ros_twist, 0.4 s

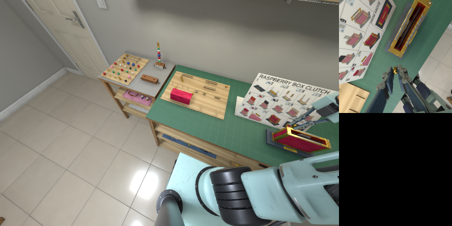R 456 -314 214, 0 1 -100, -72 -70 0, 13. Base. Camera -18 162 720, 48 21 -85, 40 -91 0

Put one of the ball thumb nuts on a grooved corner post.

twist: {linear: {x: -0.005, y: -0.069, z: -0.085}, angular: {x: 0.00, y: 0.00, z: 0.06}}
gripper: {position: 0.000}
cmd_vel: {linear: {x: 0.000, y: 0.000}, angular: {z: 0.000}}
